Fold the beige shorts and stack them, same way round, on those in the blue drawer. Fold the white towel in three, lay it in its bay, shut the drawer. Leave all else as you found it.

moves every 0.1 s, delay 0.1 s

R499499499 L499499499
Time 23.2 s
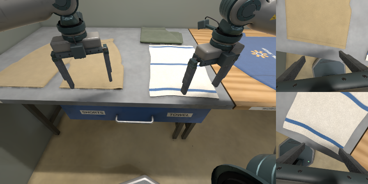C548 R560587336500600500596500528128e640538317 L457583340500600500596500528128e381529304 E483547

E507500
E525501
E551501
E581502
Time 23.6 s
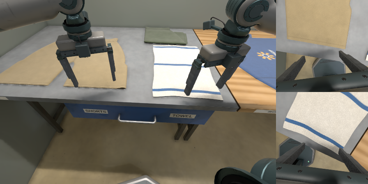C548 R565587333500600500597500523128e644538309 L463583342500600500597500523128e385528310 E487547

E610502
E634503
E653503
E665503
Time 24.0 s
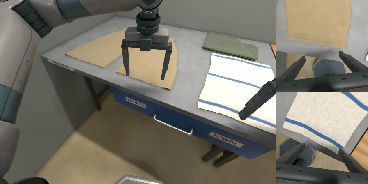C548 R604587292500600500597500476128e664538236 L517582347500600500597500476128e434528354 E513547

E669503
E666503
E655503
E638503
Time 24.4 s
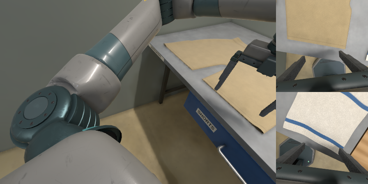C549 R618587209500600500558500418128e627538127 L589582308500600500557500418128e530528367 E555548

E615503
E587502
E555501
hold
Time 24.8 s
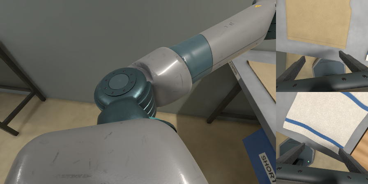C549 R594586157500600500513500401128e563538080 L614582257500600500513500401128e590528338 E582549

hold
hold
hold
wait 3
B497502499
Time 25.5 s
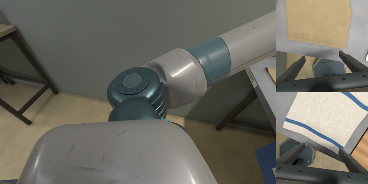C549 R589586151500600500506500400128e554538076 L616582250500600500506500400128e597528332 E586549

B490507497
R498498501 B481513494
B472520491
B463526489
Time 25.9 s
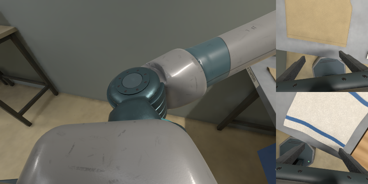C549 R589587151499600500506500400128e553537077 L615582250499600500506500400128e596528332 E586549

L498499501 B457530487
B452534486
B448537484
B445539483
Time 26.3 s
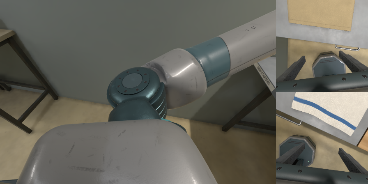C549 R589586151500600500506500400128e553537077 L615582250500600500506500400128e597528332 E586549

B445539483
B445539483
B448537484
B452534485
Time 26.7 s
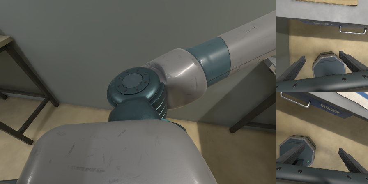C549 R589586151500600500506500400128e554538076 L616582250500600500506500400128e597528332 E586549

B457530487
B463525489
B471520491
B480514493
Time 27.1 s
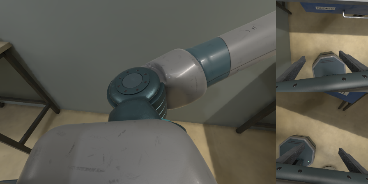C549 R590586151500600500506500400128e554538076 L616582250500600500506500400128e598528331 E586549

B490508496
hold
hold
hold
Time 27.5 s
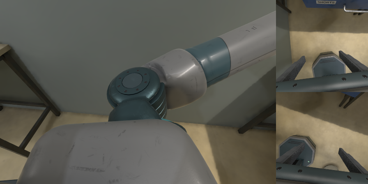C549 R590586151500600500506500400128e554538076 L616582250500600500506500400128e597528331 E586549

hold
hold
hold
hold
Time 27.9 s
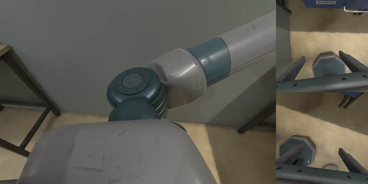C549 R589586151500600500506500400128e554538076 L616582250500600500506500400128e597528332 E586549

L499499501
R499495501e501496500 L499495501e500497499
R499488501e501490500 L499488501e500490499
R499479501e501482501 L499480501e500482499
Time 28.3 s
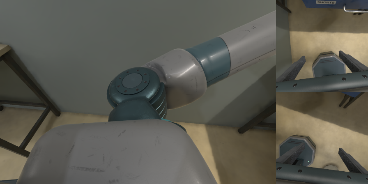C549 R589586151500600500506500400128e553537076 L615582250500600500506500400128e597528332 E586549

R499471501e502477501 L499472501e500477499
R499471501e502475501 L499471501e500475499
R499472501e502475501 L499472500e501475499
R499472500e501474500 L499472500e501474499
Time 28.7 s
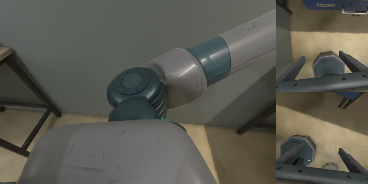C549 R589584151500600500506500400128e554537077 L616580250500600500506500400128e597527332 E586549

R499470500e501472500 L499471500e501473499
R499469501e501471500 L499469501e500472499
R499473501e501474501 L498472501e500475500
R499476501e501477501 L498476501e501478500
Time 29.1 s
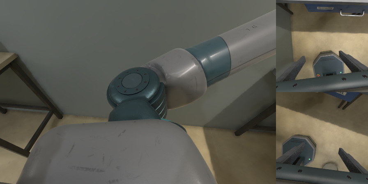C549 R589584151500600500506500400128e554537077 L616580250500600500506500400128e597527331 E586549

R499476501e501477500 L499476501e501478500
R499473501e501475500 L499474501e501476500
R499475501e501474500 L499475501e501475500
R498480501e500477500 L499481501e501479500
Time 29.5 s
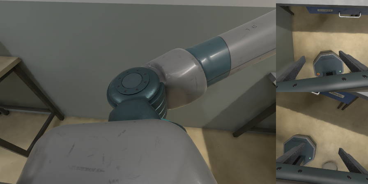C549 R589585151500600500506500400128e554537077 L615580250500600500506500400128e597527332 E586549

L499489501
hold
hold
hold
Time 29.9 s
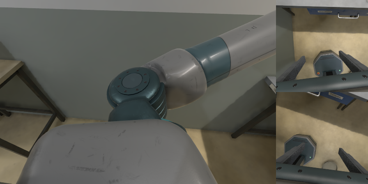C549 R589586151500600500506500400128e553537076 L615582250500600500506500400128e597528332 E586549

hold
R499498501
E493500
E474498
E446496
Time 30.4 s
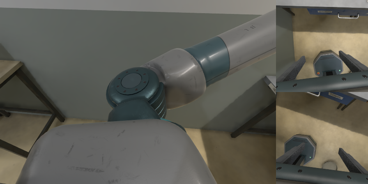C549 R590586152500600500508500400128e555537077 L615582252500600500508500400128e595528333 E585549

E415493
E386491
E362489
E346487
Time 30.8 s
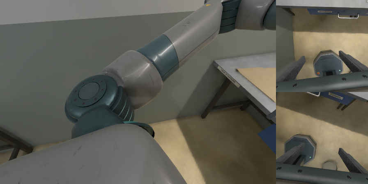C548 R613586189500600500543500410128e607538107 L600582291500600500543500410128e553528360 E564547

E338487
E338487
E346488
E363489
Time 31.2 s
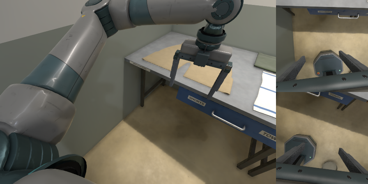C545 R614587270500600500591500457128e662539203 L540583341500600500590500457128e459529364 E525544

E386491
E416493
E449496
hold
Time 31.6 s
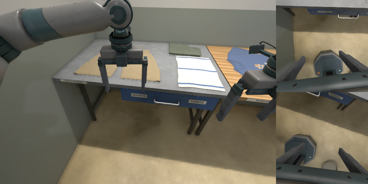C543 R583588317500600500600500504128e656539280 L484584346500600500600500504128e402530329 E497542

hold
hold
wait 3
R499500500500501500460
R498501501501502500460
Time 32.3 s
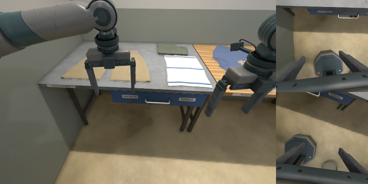C542 R578588322500600500600500509128e653540288 L478584345500600500600500509128e397530324 E494541

R496503504501504501460
R494505507501505501460
R492508510501507501460
R490510512502509501471
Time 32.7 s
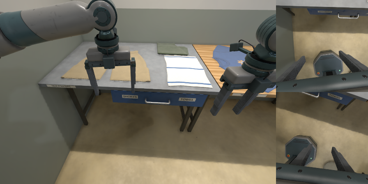C542 R577589323499600500600501506058e653540289 L478584345500600500600500509128e397530324 E494541

R488512515502511502500
R487513517503513502500
R485515520503515503500
R484517522504516503500
